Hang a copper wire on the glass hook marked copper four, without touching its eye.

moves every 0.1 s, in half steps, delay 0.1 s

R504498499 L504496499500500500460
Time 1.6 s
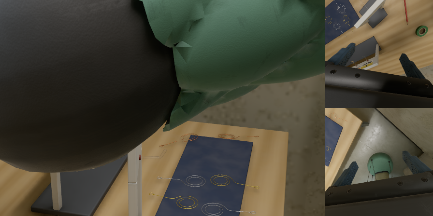C523 R605566521500600500582500558110e691418533 L472568430500600500418500442110e492516305

L510500508500504502460
L521508523498512502460
L535518544497524505460
L551530566497534507460
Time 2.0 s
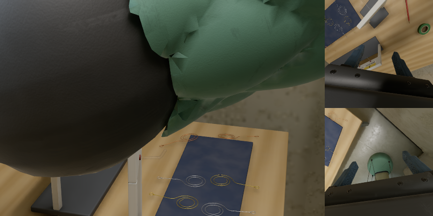C523 R605566521500600500582500558110e691418533 L475571435499600499414498450048e491520310

L563540584495544507460
L568546591493550507478
L569548593492552510500
L568550589492554510500
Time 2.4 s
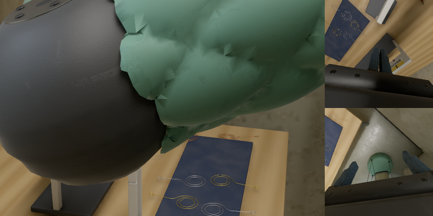C523 R605566521500600500582500558110e691418533 L488581453492600496402492482004e492532329

L568554587491556508500
R504496497 L568558587489558508500
L565562585487560507500e516534615
L563566586485564507500
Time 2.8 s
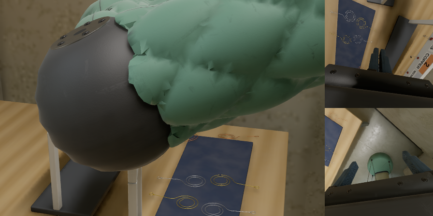C523 R605566521500600500582500558110e691418533 L502594472485599492404487525004e494541350

L560568580483564507500
L559572576481566508500
L552570567481564506500
L546568558480562504500
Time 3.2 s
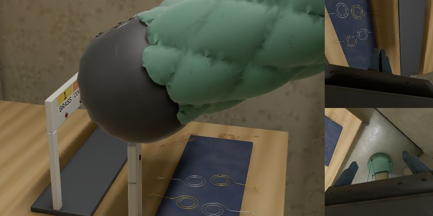C523 R605566521500600500582500558110e691418533 L514611490475596488430491571004e499545371

L538560548482554503500
L530552537484544503500
L519536525488532502500
L513524516492522502500
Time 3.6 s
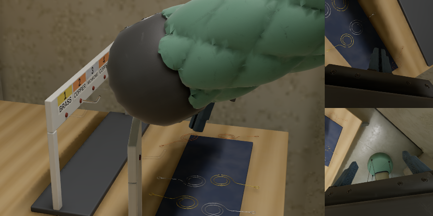C523 R605566521500600500582500558110e691418533 L519621497470594485453498588004e504547383

L507512507496512501500
hold
hold
hold
hold
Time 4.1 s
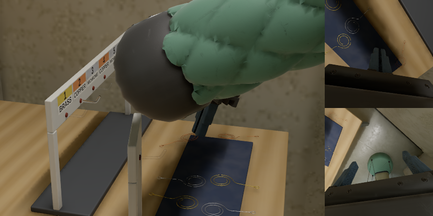C523 R605566521500600500582500558110e691418533 L520623498469594485457500590004e504547385

hold
L504496497
hold
L504494497
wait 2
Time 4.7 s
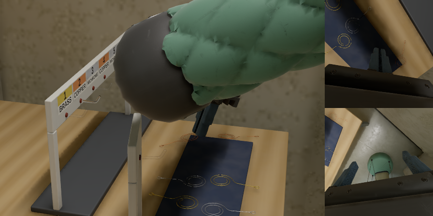C523 R605566521500600500582500558110e691418533 L520622497469594485457500590004e504547385

L491502516
L480508536
L469516559500498500500e527498566
L459522573
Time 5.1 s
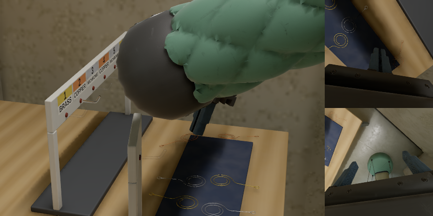C523 R605566521500600500582500558110e691418533 L516625504469594485457500590004e507547391

L460526567502498500500
L465530551502496500500
L475526527
L486518511
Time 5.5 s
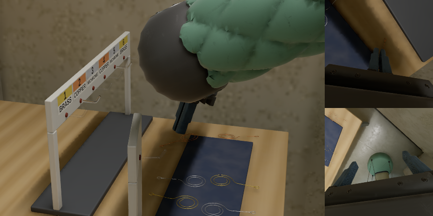C523 R605566522500600500582500558110e691417533 L508631516470594484455501589004e512548401

L496510499
L500502498
hold
hold
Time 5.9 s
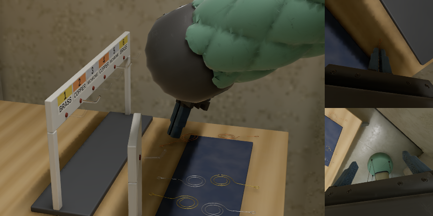C523 R605566521500600500582500558110e691417533 L508633516470594485455500589004e512548401

L500502498
L499506496500498500500
L497508494
L497508494
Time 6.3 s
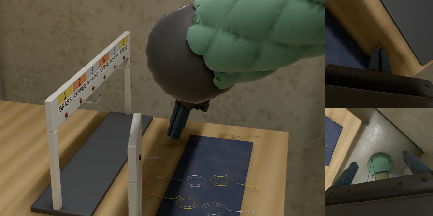C523 R605566521500600500582500558110e691417533 L507634516470594484454500589004e513549401

L497508494
L497506496
L498504498
L500502498500500502500
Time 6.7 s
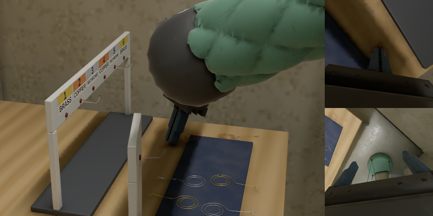C523 R605566521500600500582500558110e691417533 L506636515470594484454500589004e513550401

hold
hold
hold
L502500498500498500495
hold
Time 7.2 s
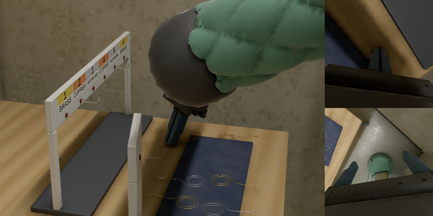C523 R605566521500600500582500558110e691417533 L506636515469594485454500589004e513550401

hold
L500500500
hold
L502494500
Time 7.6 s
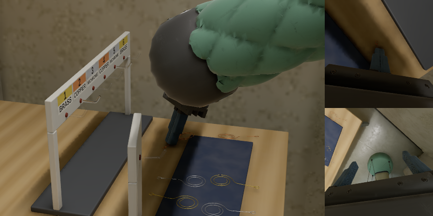C523 R605566521500600500582500558110e691418533 L506636515469594484453500588000e513550401

L504488499
L507476503
L509468502
L511470502
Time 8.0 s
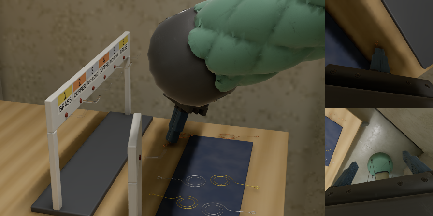C523 R605566521500600500582500558110e691417533 L507633516469594484453500588000e513549401

L508478500
hold
hold
hold
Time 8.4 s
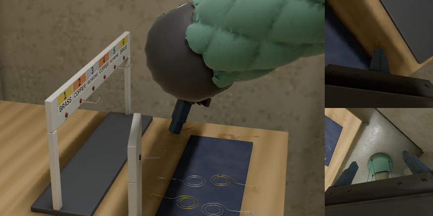C523 R605566521500600500582500558110e691417533 L508631516469594484453500588000e512548401

hold
L502482498501510506500
L501462496500522512500
L500436488502538522500
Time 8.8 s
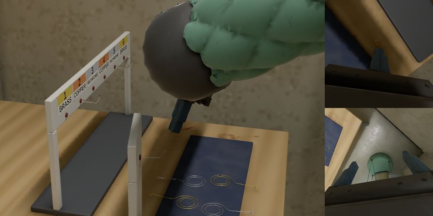C523 R605566521500600500582500558110e691417533 L508628516465593487460498592000e510546400

L498414478502550532500e457448476
L493394463498558541500
L488386458494558544500
L483392452491556547500
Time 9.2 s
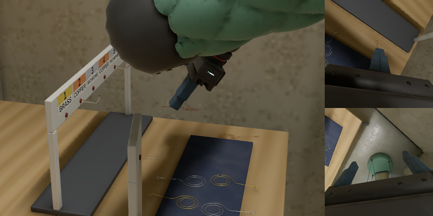C523 R605566521500600500582500558110e691417533 L506605508437577508504494600000e499533390

L477396454487554551500
L472410459484550554500
L468428470483544552500
L470452483486534543500
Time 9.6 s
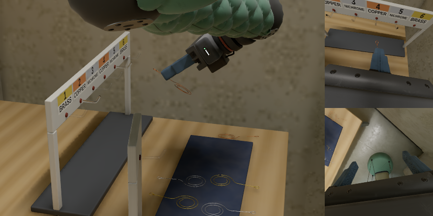C523 R605566521500600500582500558110e691418533 L500588501419552526537512592000e491519381

L472468493488524535500e492468502
L482482499491516526500
L486488503494510520500
L494494501
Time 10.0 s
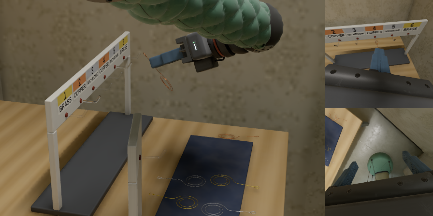C523 R605566521500600500582500558110e691418533 L495586501414539533544525586000e489513380

hold
hold
hold
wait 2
L504496501
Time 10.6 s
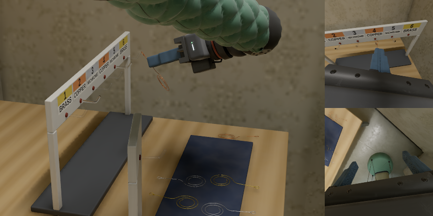C523 R605566521500600500582500558110e691418533 L495585501414539533544525586000e489513380

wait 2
L504496499
hold
L502498500500502500500
L496502501502504500500
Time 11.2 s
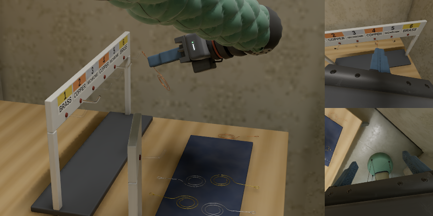C523 R605566521500600500582500558110e691418533 L495585501414539533544525586000e489513380

L490508500504504497500
L480516502505506495500
L474522503507510495500
L474524503507512493500
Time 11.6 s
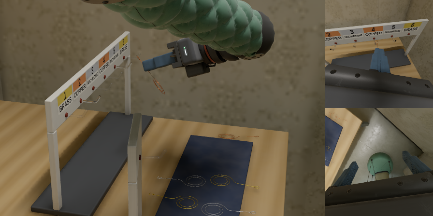C523 R605566521500600500582500558110e691418533 L491589501417540538549520585000e488514376

L480522502507512493500
L484516503507510493500
L491514504505508493500
L494508503503506495500
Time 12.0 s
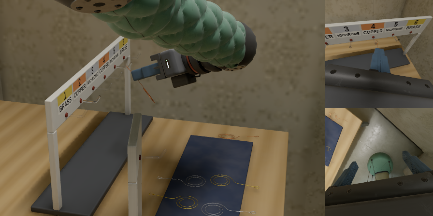C523 R605566521500600500582500558110e691418533 L487594502422543546556514582000e487515371

L498504502504506497500
L500500500
hold
hold
